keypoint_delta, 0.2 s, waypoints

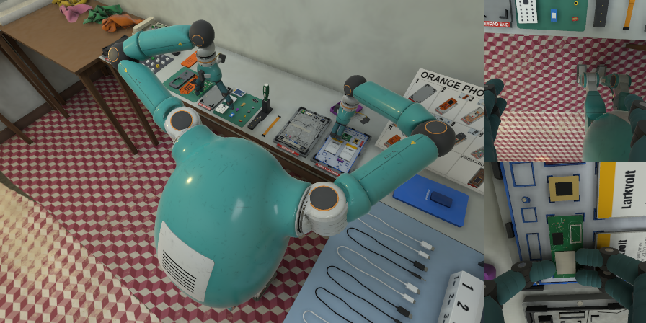R 340 821 686, 2 100 -1, -59 1 -81, 19, tips 0 -18 130, 12 17 131, -12 17 131. L -140 628 713, 0 100 0, 80 0 -59, 126, tips 0 75 145, 12 -74 147, -12 -74 147. Base. Camera 827, -5 82 57, 100 6 0

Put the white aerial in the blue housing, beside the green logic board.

R501495500502500503497500495t500500499i500500500m500500500 B500500500
